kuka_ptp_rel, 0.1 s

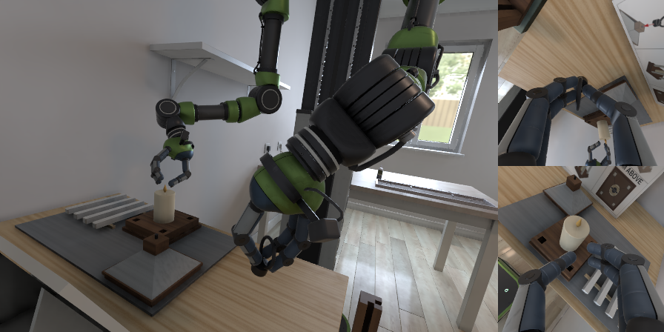R joints 41 -8 90 36 -103 -18, 431 -315 119, 70 30 -65, 65 -66 38, 16, tips 0 -16 143, 12 17 145, -12 17 145. L joints -7 26 54 43 -60 131, 621 57 129, -17 -23 -96, 69 -72 4, 5, tips 0 10 145, 12 -12 148, -12 -11 147. Torso joints 813. Base. Camera 907 157 314, -88 -42 -20, -45 89 11

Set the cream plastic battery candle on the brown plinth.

R: PTP_REL {A1 -0.69, A2 -0.25, A3 0.72, A4 -2.69, A5 1.21, A6 -2.19}
R: GRIP(0.0)
R: SET_thumb({thumb_x 0.0, thumb_y 10.3, thumb_z -4.6})
R: SET_index({index_x 0.0, index_y -9.0, index_z -2.5})
R: SET_middle({middle_x 0.0, middle_y -8.0, middle_z -2.5})
L: GRIP(0.0)
